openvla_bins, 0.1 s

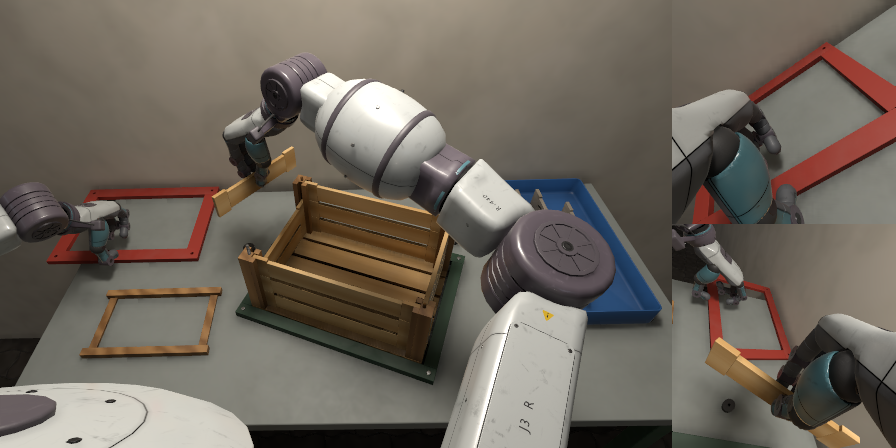R -162 -97 867, 4 69 72, -81 -40 43, 2, tips 22 47 154, 30 70 155, 5 69 155. L -507 54 1000, 4 71 71, -1 71 -71, 26, tips 24 -26 134, 25 -91 135, 8 -54 93. Base. Camera 764, -3 -71 -71

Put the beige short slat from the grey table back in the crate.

135 131 116 129 120 120 0 128 128 128 128 128 128 128 128 128 128 128 128 128 128 128 56 128 128 128 128 128 128 128 128 128 128 128 128
